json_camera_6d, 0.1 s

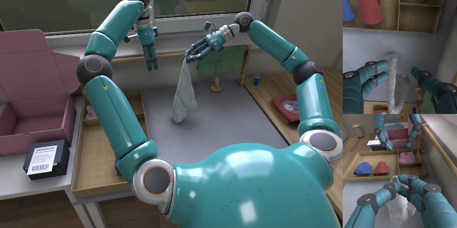R 70 -218 921, -83 51 23, -19 -64 75, 0, tips 0 -5 146, 12 5 148, -12 2 147. L -77 -195 905, 11 74 67, -20 -64 74, 39, tips 0 28 145, 12 -27 146, -12 -28 147. Base. Camera 721, 0 -76 -65
{"right": {"position": [0.070, -0.218, 0.921], "rotation": [-0.526, -0.576, -0.626, -0.188, -0.639, 0.746], "gripper": 0.000, "thumb": [0.000, -0.005, 0.146], "index": [0.012, 0.005, 0.148], "middle": [-0.012, 0.002, 0.147]}, "left": {"position": [-0.077, -0.195, 0.905], "rotation": [-0.973, 0.219, -0.074, -0.201, -0.640, 0.742], "gripper": 0.039, "thumb": [0.000, 0.028, 0.145], "index": [0.012, -0.027, 0.146], "middle": [-0.012, -0.028, 0.147]}, "base": [0.000, 0.000, 0.000]}

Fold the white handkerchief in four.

{"right": {"position": [0.076, -0.226, 0.916], "rotation": [-0.557, -0.555, -0.618, -0.184, -0.643, 0.743], "gripper": 0.000, "thumb": [0.000, 0.010, 0.139], "index": [0.012, -0.009, 0.142], "middle": [-0.012, -0.009, 0.142]}, "left": {"position": [-0.099, -0.187, 0.906], "rotation": [-0.947, 0.320, 0.019, -0.200, -0.636, 0.745], "gripper": 0.040, "thumb": [0.000, 0.029, 0.145], "index": [0.012, -0.028, 0.146], "middle": [-0.012, -0.028, 0.147]}, "base": [0.000, 0.000, 0.000]}
